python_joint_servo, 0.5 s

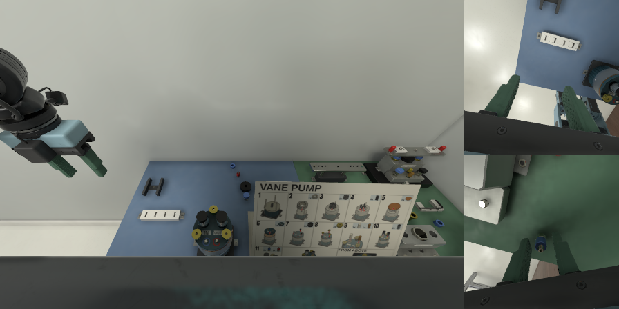R joints 120 102 -144 77 93 -58 -54, 197 -712 26, 0 0 -100, 52 -86 0, 30. L joints 120 72 -95 126 -76 99 -125, 328 331 329, 0 0 -100, 2 -100 0, 60. Torso joints 516. Base. Head 0 46. Camera 94 0 622, 70 0 -72, 0 -100 0
right.servo_j([2.103, 1.775, -2.515, 1.345, 1.620, -1.013, -0.950])
right.gripper.move(0.030)
left.servo_j([2.087, 1.262, -1.661, 2.197, -1.318, 1.720, -2.176])
left.gripper.move(0.060)
torso.move(0.516)
base.move(0.000, 0.000, 0.000)
head.move(0.000, 0.800)

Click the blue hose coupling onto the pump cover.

right.servo_j([2.099, 1.773, -2.519, 1.344, 1.622, -1.008, -0.950])
right.gripper.move(0.000)
left.servo_j([2.085, 1.262, -1.663, 2.196, -1.319, 1.719, -2.177])
